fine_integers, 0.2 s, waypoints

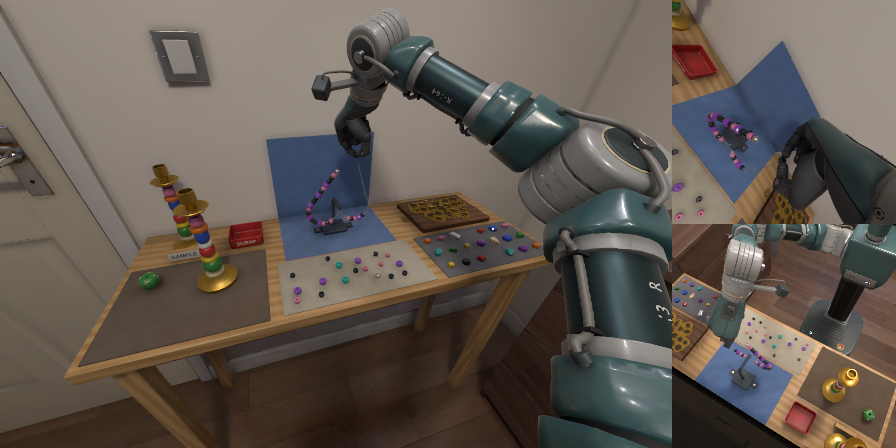R 639 -241 222, -2 -28 -96, 97 24 -9, 1, tips 18 34 106, 19 56 108, 6 44 68, -10 41 60, -21 40 54. Base. Head -18 33. Camera 138 -30 400, 79 -25 -55, -30 -95 0
63856,-24071,22213,18079,23470,-3560,91,1766,3432,10609,1872,5649,10759,645,4396,6783,-992,4116,6008,-2141,4020,5442,0,0,0,-3082,5826

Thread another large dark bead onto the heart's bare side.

63901,-24053,22130,18062,23446,-3522,0,1783,3626,10595,1862,5404,10665,639,4401,6812,-1008,4145,6029,-2101,4019,5436,-23,-13,0,-3089,5826
